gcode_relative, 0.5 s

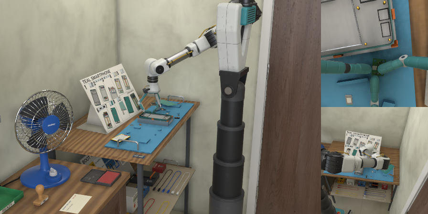R 537 -265 4, -1 2 -100, 84 -54 -2, 13, tips 0 -13 167, 11 7 168, -11 7 168. Base. Camera -507 1681 809, 43 -84 -32, -89 -46 1

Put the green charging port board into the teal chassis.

G91 G1 X0.0 Y0.6 Z-10.2 A0.6 B-0.1 C-3.7 S12.6
